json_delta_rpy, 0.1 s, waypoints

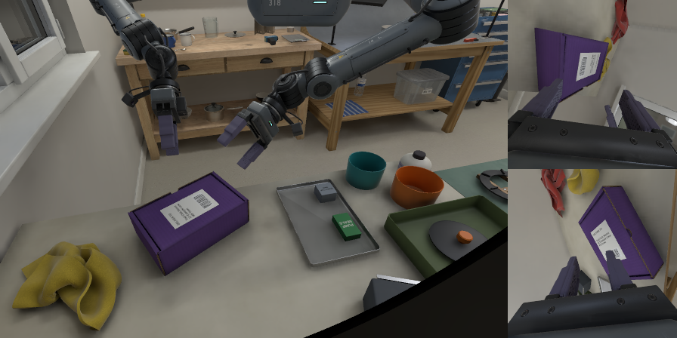R 543 -289 197, 72 20 -67, -64 -18 -74, 45. L 509 -148 167, 62 -60 -50, 36 -35 87, 94. Camera 1052 -50 533, -79 -8 -60, -9 100 -1

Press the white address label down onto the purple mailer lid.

{"right": {"position": {"x": -1.1, "y": -2.2, "z": 4.0}, "rotation": {"roll": 0.3, "pitch": -0.1, "yaw": 0.0}, "grip": 1.00}, "left": {"position": {"x": -0.2, "y": 0.6, "z": -0.2}, "rotation": {"roll": 0.1, "pitch": 0.0, "yaw": -0.6}}}
